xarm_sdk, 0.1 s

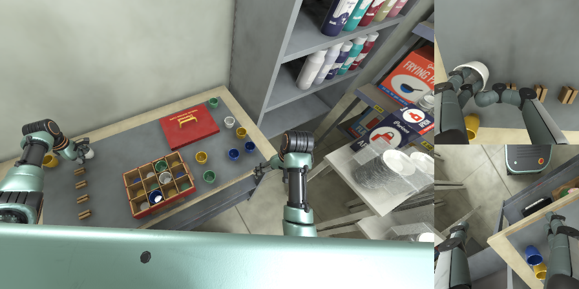R 401 -215 972, 0 0 -100, 0 100 0, 126, tips 0 -75 146, 12 74 147, -12 74 147. L 447 605 919, 0 0 -100, -86 -50 0, 15, tips 0 -26 100, 12 -68 146, -12 -49 146. Base. Camera 122 5 1639, 52 2 -85, 4 -100 0
right.set_servo_cartesian([401.5, -215.3, 971.5, -180.0, -0.1, 180.0])
right.set_gripper_position(850)
right.move_thumb(0.0, -74.9, 145.6)
right.move_index(11.5, 73.7, 146.7)
right.move_middle(-11.5, 73.7, 146.7)
left.set_servo_cartesian([447.2, 605.3, 919.3, -179.9, -0.2, -59.9])
left.set_gripper_position(101)
left.move_thumb(0.0, -26.4, 99.6)
left.move_index(11.5, -67.8, 146.4)
left.move_middle(-11.5, -49.3, 145.7)
base.move(0.0, 0.0, 0.0)

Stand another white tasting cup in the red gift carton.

right.set_servo_cartesian([401.3, -215.3, 971.6, -180.0, -0.1, 180.0])
right.move_index(11.5, 73.6, 146.8)
right.move_middle(-11.5, 73.6, 146.8)
left.set_servo_cartesian([446.6, 602.4, 949.7, -179.9, -0.2, -59.9])
left.move_thumb(0.0, -26.6, 99.6)
left.move_index(11.5, -74.4, 144.1)
left.move_middle(-11.5, -43.6, 145.8)
